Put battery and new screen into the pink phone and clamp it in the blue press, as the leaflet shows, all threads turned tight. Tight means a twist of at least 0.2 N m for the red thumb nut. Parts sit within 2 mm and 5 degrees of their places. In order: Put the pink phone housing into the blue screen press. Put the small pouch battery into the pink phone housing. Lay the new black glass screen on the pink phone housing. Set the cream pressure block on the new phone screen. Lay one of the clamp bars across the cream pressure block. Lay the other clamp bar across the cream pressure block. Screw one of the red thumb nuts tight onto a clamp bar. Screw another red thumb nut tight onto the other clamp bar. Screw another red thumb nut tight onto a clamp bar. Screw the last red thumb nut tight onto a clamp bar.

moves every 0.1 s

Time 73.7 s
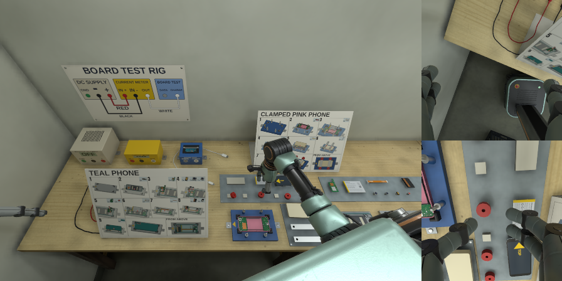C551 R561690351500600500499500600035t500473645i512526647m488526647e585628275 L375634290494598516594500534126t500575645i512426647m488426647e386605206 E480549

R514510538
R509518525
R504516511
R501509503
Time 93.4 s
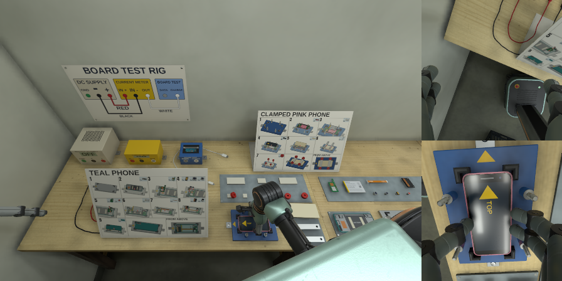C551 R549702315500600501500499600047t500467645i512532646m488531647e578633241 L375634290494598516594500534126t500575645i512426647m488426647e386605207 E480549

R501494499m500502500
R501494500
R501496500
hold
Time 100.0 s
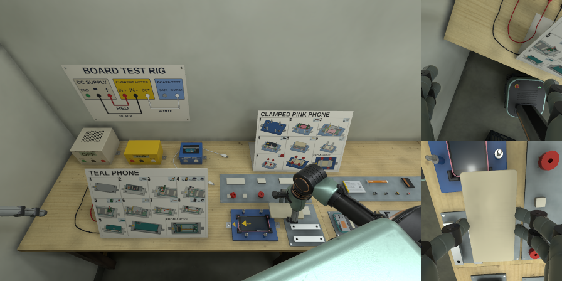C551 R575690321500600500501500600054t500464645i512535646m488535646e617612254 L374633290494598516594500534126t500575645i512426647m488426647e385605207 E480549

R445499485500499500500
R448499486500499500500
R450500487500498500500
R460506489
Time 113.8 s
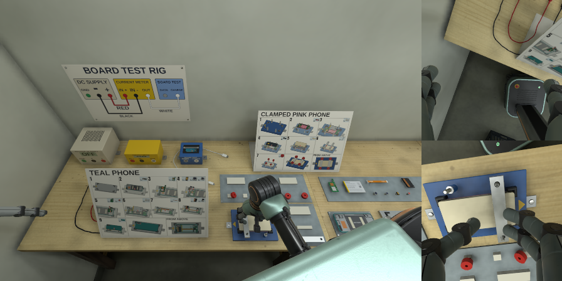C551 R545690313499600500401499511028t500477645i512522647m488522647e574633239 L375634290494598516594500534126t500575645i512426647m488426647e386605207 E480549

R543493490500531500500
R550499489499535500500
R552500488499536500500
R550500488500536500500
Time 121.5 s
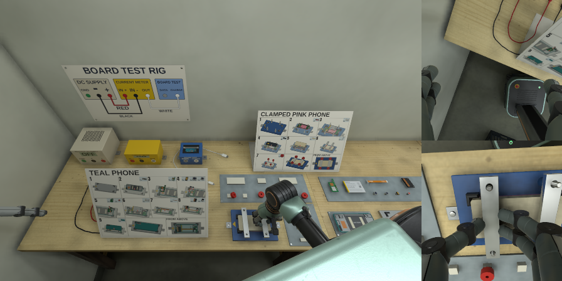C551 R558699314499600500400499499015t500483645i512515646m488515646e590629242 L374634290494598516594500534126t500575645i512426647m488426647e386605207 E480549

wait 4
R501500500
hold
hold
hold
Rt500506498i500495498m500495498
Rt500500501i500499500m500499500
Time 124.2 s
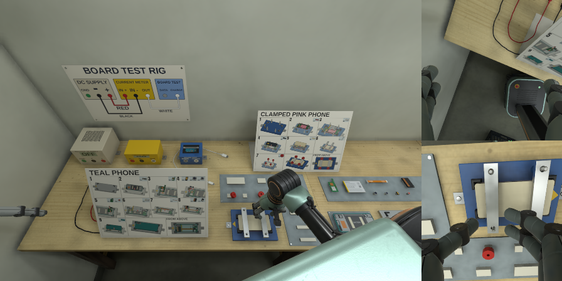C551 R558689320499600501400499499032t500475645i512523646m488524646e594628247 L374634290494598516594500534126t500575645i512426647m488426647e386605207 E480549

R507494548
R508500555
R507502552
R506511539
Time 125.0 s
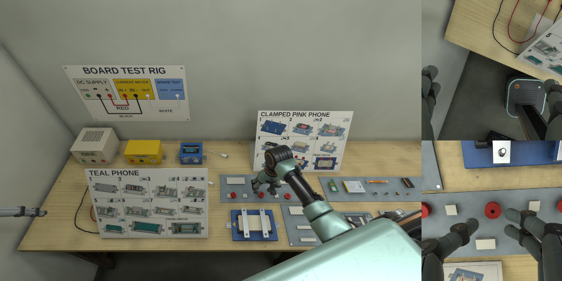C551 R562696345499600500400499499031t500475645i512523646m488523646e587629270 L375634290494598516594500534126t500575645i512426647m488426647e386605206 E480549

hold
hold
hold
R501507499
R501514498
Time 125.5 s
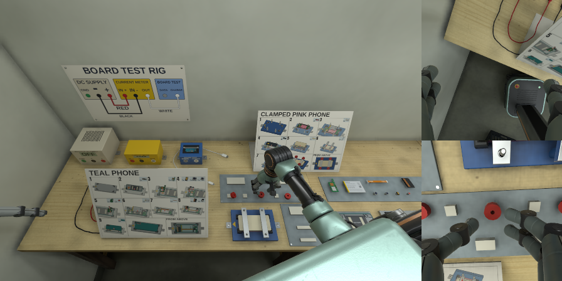C551 R562697345499600500400499499031t500475645i512523646m488523646e586629270 L375634290494598516594500534126t500575645i512426647m488426647e386605206 E480549

R500517498
R500516498
R500511499
R501505499
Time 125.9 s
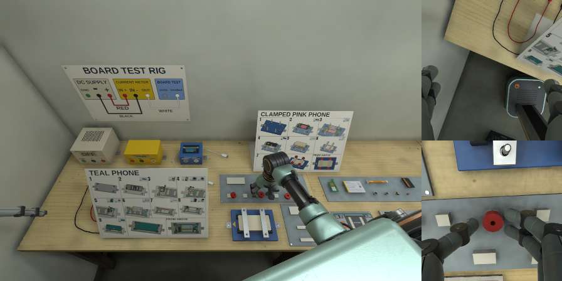C551 R562704345499600500400499499031t500475645i512523646m488523646e584630269 L375634290494598516594500534126t500575645i512426647m488426647e386605207 E480549

hold
hold
Rt500503500i500497500m500497500
Ri500496500m500496500
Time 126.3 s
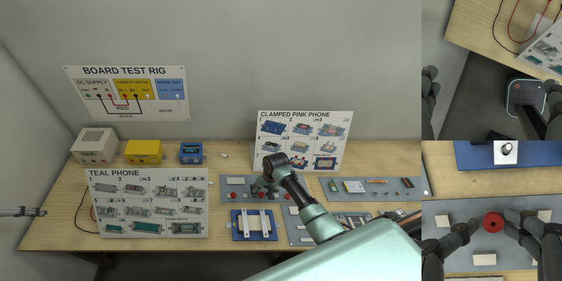C551 R562704345499600500400499499029t500476645i512522646m488522646e584630269 L375634290494598516594500534126t500575645i512426647m488426647e386605207 E480549

R500499500t500504500i500496500m500496500
Rt500503500i500496500m500496500
Rt500503500i500496500m500496500
Rt500503500i500496500m500496500
Rt500499500i500501500m500496500
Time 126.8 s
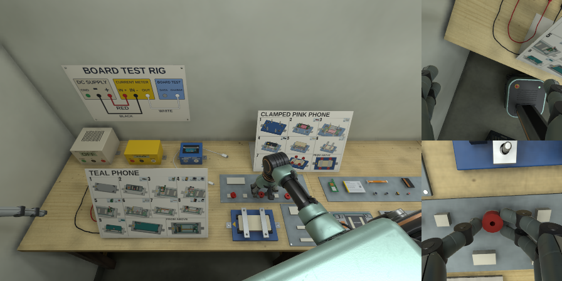C551 R562704345499600500400499499021t500480645i512518647m488517647e583630269 L375634290494598516594500534126t500575645i512426647m488426647e386605207 E480549

Rt500501500i500498500m500499500
Rt500507498i500495498m500496498
Rt500510497i500493498m500495498
Rt500507497i500495498m500496498
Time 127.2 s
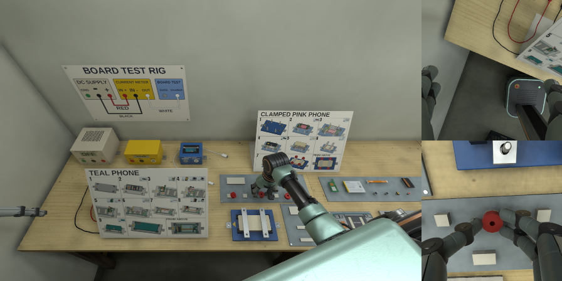C551 R562704345499600500400499499019t500481645i512517646m488516646e583630269 L375634290494598516594500534126t500575645i512426647m488426647e386605207 E480549

Rt500507497i500494498m500495498
hold
Rt500507498i500493498m500494498
hold
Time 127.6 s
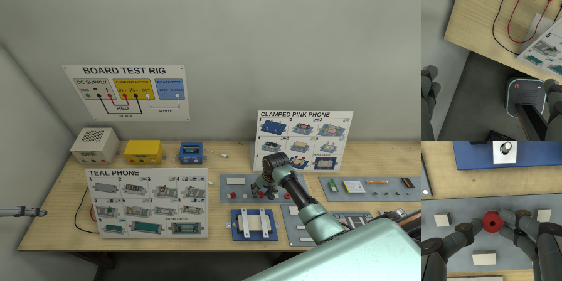C551 R562704345499600500400499499019t500481644i512517646m488516646e583630269 L375634290494598516594500534126t500575645i512426647m488426647e386605207 E480549

R501498499
R501489499
R500478498500498500500
R496469495500488500500
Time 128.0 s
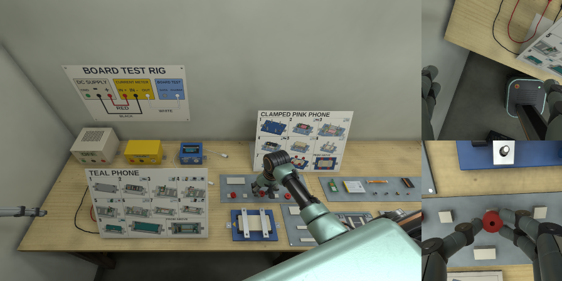C551 R562700345500600501400500498019t500481645i512517646m488516646e585630269 L375634290494598516594500534126t500575645i512426647m488426647e386605206 E480549

R490466490500476500500
R483474484500462500500t500509497
R477486479500453500500t500510497i500492498m500493498
R473494477500448500500t500511496i500491497m500492498
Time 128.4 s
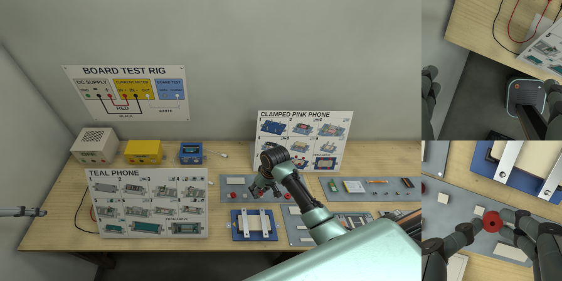C551 R555689339499600501413500451018t500481645i512517646m488516646e584631264 L374634290494598516594500534126t500575645i512426647m488426647e385605207 E480549

R473497476500447500500t500511496i500490497
R473499476500447500500t500511496m500491497
R475501477500447500500
R479507481500451500500
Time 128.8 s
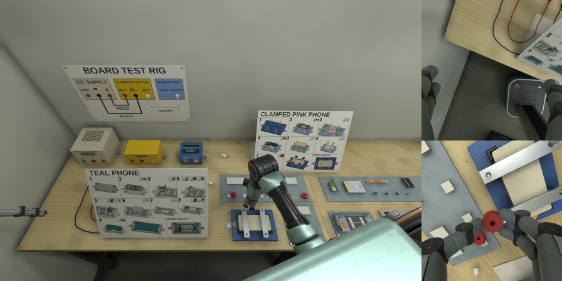C551 R544689329500600500471500404018t500481645i512517646m488515646e574634255 L375634290494598516594500534126t500575645i512426647m488426647e386605207 E480549

R486512487500459500500
R493511493500475500500
R498506497500490500500
Rt500510497i500492497m500493498
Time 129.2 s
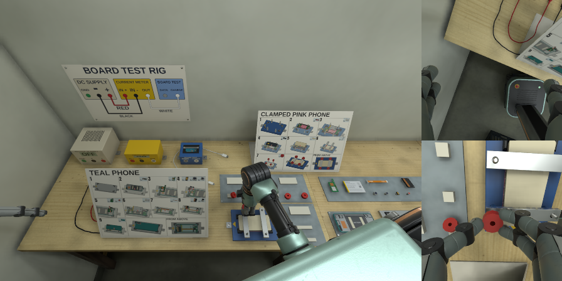C551 R540693326500600500509500400018t500481645i512517646m488515646e568635252 L375634290494598516594500534126t500575645i512426647m488426647e386605207 E480549

Rt500508498i500493498m500495499
hold
Rm500494498
Rt500508497
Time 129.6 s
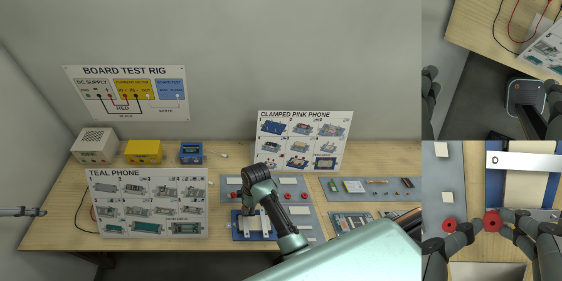C551 R540693326500600500509500400018t500481645i512517647m488516647e568635252 L375634290494598516594500534126t500575645i512426647m488426647e386605207 E480549

R501501500
R501503500
R501504499
R501503499
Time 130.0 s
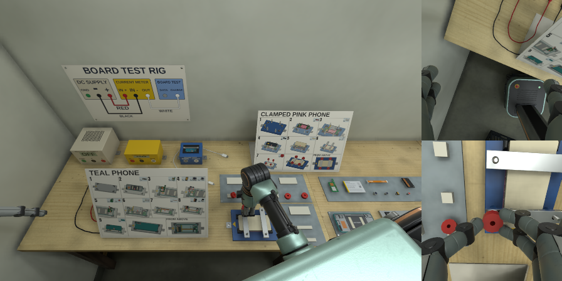C551 R540694326500600500509500400018t500481645i512517647m488516647e568635252 L375634290494598516594500534126t500575645i512426647m488426647e386605207 E480549

R501504499
R501504499
hold
R501500500
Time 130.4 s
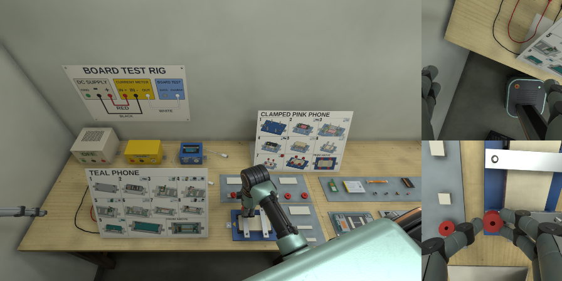C551 R540696326500600500509500400018t500481645i512517647m488516647e568635252 L375634290494598516594500534126t500575645i512426647m488426647e386605207 E480549

hold
hold
R502500500501523500500
R502500500500547500500
R502500500500557500500
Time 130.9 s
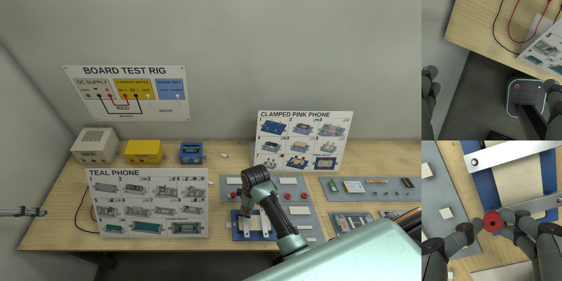C551 R540696326500600500468500405018t500481645i512517647m488516647e568635252 L375634290494598516594500534126t500575645i512426647m488426647e386605207 E480549

R502500500500558500500t500510496i500491497m500492497
R502499499500560500500t500512495i500490496m500491496
R502499499500560500500
R502500499500558500500m500491497
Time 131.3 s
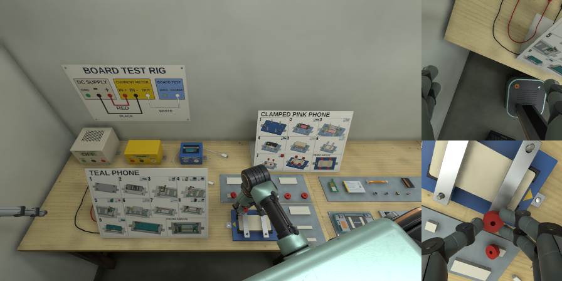C551 R540696326500600500408500462018t500482645i512517646m488516646e569635251 L375634290494598516594500534126t500575645i512426647m488426647e386605207 E480549

R501499499500558500500t500511496
R501499498500559500500
R501499498500559500500
R501499498500560500500
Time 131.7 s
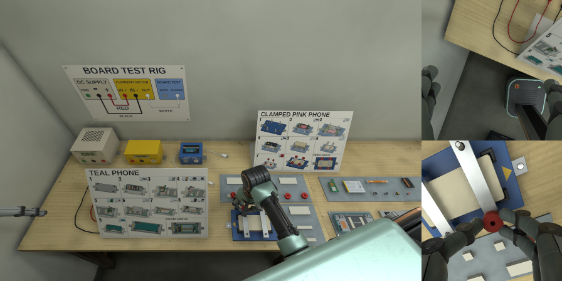C551 R540696326500600500409500542018t500482645i512517646m488516646e569635251 L375634290494598516594500534126t500575645i512426647m488426647e386605207 E480549

R501499498500560500500
R500499498500560500500
R500499499500559500500
R500499499500560501500
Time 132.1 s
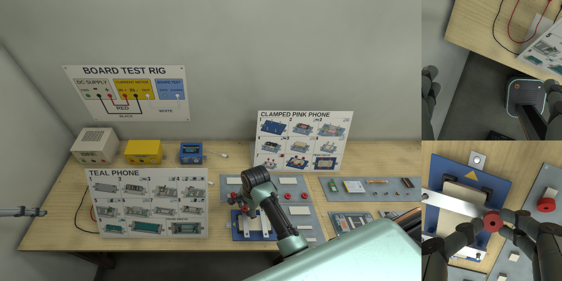C551 R540696325500600500473500596018t500481645i512517646m488516646e568635251 L375634290494598516594500534126t500575645i512426647m488426647e386605207 E480549

R500499499500559501500
R500499499500558500500
R500499499500560500500
R500499500500559500500
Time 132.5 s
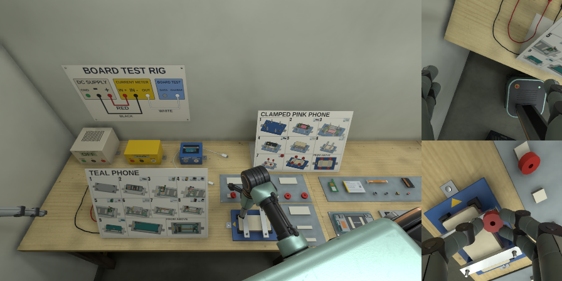C551 R540696325500600500553500585018t500481645i512517646m488516646e568635251 L375634290494598516594500534126t500575645i512426647m488426647e386605207 E480549

R500499500500559500500
R500499500500560500500
R500499500500559500500
R500499501500559500500
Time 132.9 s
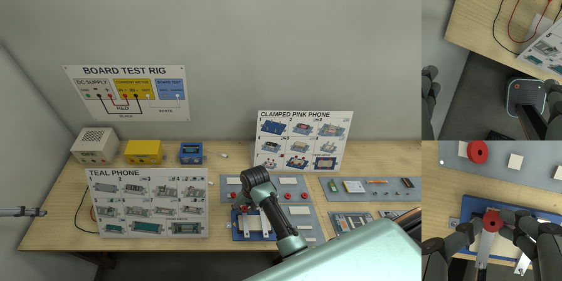C551 R540696325500600500599500516018t500481645i512517646m488516646e568635251 L375634290494598516594500534126t500575645i512426647m488426647e386605207 E480549

R500499501500559500500
R500499501500558500500
R501499501500560500500
R501499501500558500500t500510496i500492497m500492497
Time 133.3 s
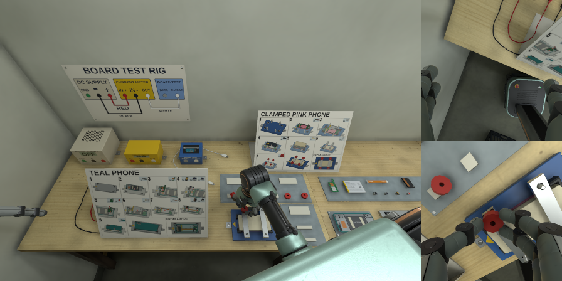C551 R540696326500600500577500437018t500481645i512517646m488516646e568635251 L375634290494598516594500534126t500575645i512426647m488426647e386605207 E480549

R501499501500542500500t500505498i500496499m500496499
R501499500500519500500t500499500i500501500m500501500
Rt500498500i500502500m500502500
Rt500498500
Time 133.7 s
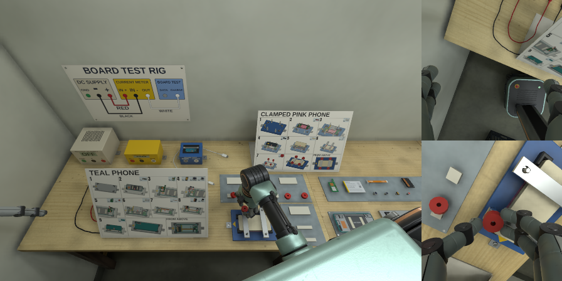C551 R540696326500600500557500418022t500479645i512519646m488518647e568635252 L375634290494598516594500534126t500575645i512426647m488426647e386605207 E480549

hold
R501499499501499500500
R501499499501483500500
R501499499500460500500t500501500
R501500499500446500500
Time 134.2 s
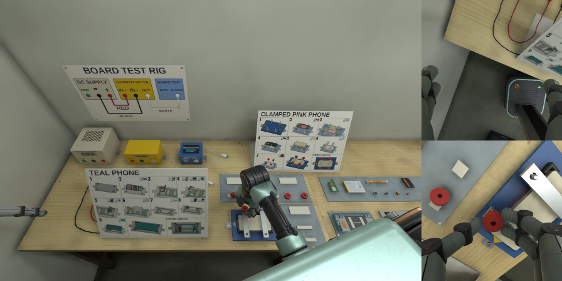C551 R540696326500600500577500436023t500479645i512520646m488518647e568635251 L375634290494598516594500534126t500575645i512426647m488426647e386605207 E480549

R500500499500442500500
R501500498500441500500
R501499499500441500500
R501499499500440500500
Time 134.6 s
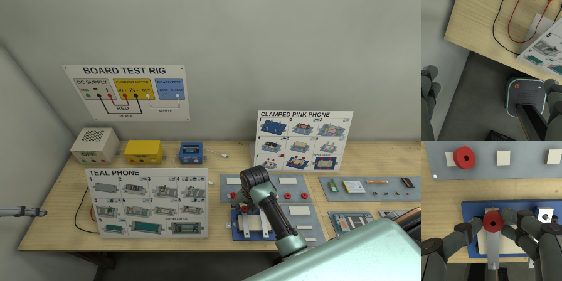C551 R540696325500600500599500514022t500480645i512520646m488519647e568635251 L375634290494598516594500534126t500575645i512426647m488426647e386605207 E480549

R501499499500440500500
R501500498500440501500m500500499
R502500498500440501500
R502499499500440500500
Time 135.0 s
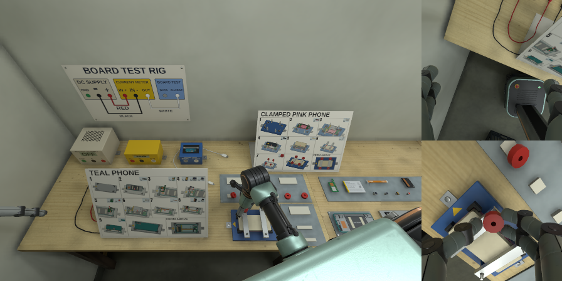C551 R540696325500600500554500584022t500480645i512520646m488519646e568635251 L375634290494598516594500534126t500575645i512426647m488426647e386605207 E480549

R501499499500441500500
R501499499500441500500
R502500499500440500500m500499500
R502500500500440500500
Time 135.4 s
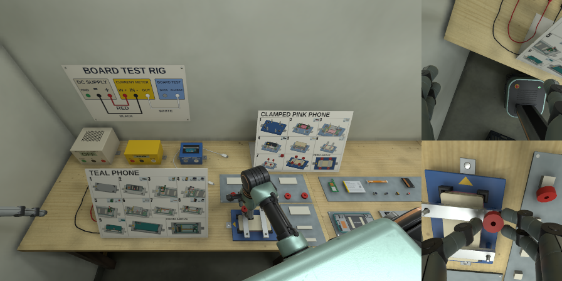C551 R540696325500600500473500596022t500480645i512520646m488519646e568635250 L375634290494598516594500534126t500575645i512426647m488426647e386605207 E480549

R502500500500441501500
R501499500500440501500m500499501
R501499500500441500500
R501499500500440500500
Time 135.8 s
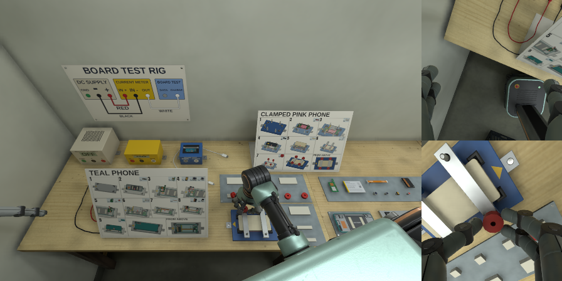C551 R540696325500600500410500544022t500480645i512520646m488518647e569635251 L375634290494598516594500534126t500575645i512426647m488426647e386605207 E480549

R501500500500440500500
R501500500500441500500
R500499500501441500500
R500499500500440500500
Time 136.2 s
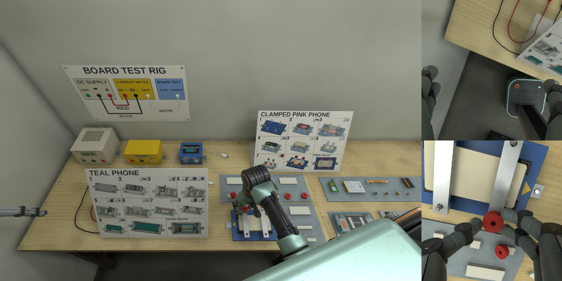C551 R540696326500600500408500461022t500480645i512520646m488518647e569635251 L375634290494598516594500534126t500575645i512426647m488426647e386605207 E480549

R501499500500440500500
R501500500500441500500m500500499
R500500500500440501500
R500499500500440501500
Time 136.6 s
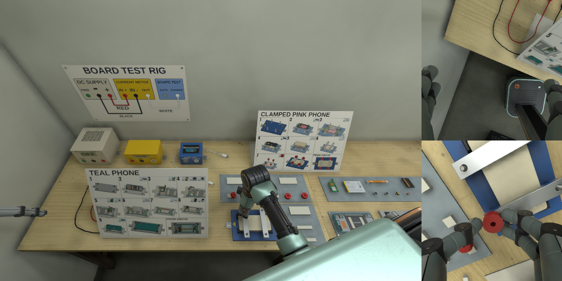C551 R540696326500600500469500405022t500480645i512520646m488518646e568635252 L375634290494598516594500534126t500575645i512426647m488426647e386605207 E480549

R501499500501452500500t500504500i500496500
R501499500501473500500m500501500
Rt500501500i500501500
Rt500503499i500497499m500497500
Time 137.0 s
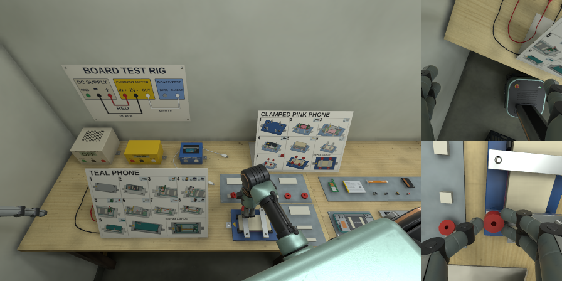C551 R540696326500600500513500401021t500481646i512519647m488519646e568635252 L375634290494598516594500534126t500575645i512426647m488426647e386605207 E480549

Rt500507497i500494497m500493498
R501500499500500500500t500508497i500493498
Rt500508497i500492498m500492498
Rm500493498
Ri500494498
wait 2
R501499499500524500500
